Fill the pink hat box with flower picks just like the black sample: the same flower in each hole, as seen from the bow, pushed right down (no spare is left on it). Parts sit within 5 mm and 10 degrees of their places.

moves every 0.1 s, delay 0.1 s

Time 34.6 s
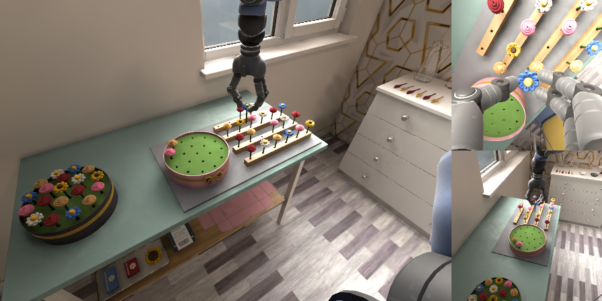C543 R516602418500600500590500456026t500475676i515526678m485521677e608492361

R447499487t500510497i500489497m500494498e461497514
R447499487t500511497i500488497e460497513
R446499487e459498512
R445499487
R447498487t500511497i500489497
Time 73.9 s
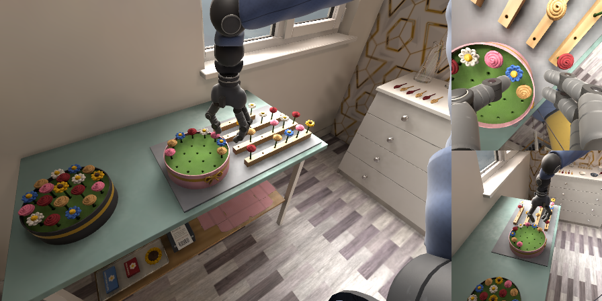C543 R503614395500600499590500457052t500462676i515536678m485537678e601493365

R530501543e514508498
R530500542e511507499
R530500542e509507500
R530500543e506507501
R530501543e503507502
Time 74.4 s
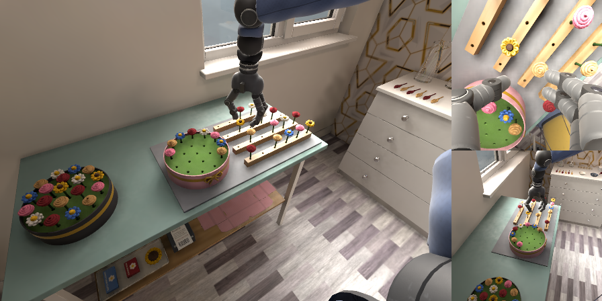C543 R519615419499600499590500457052t500462676i515537678m485537678e608496364

R529500543
R529501542
R527503540
R525506536
R517511525
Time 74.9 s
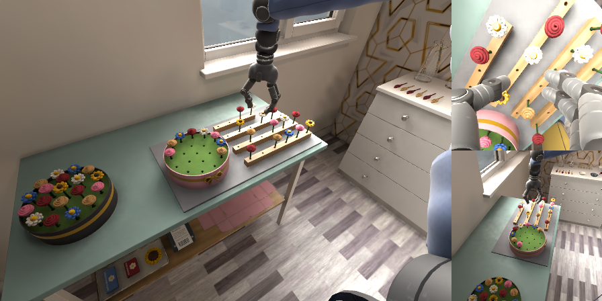C543 R535617441499600499590500457052t500462676i515537678m485537678e608500365

R509514514
R503509505
R500502500
hold
hold
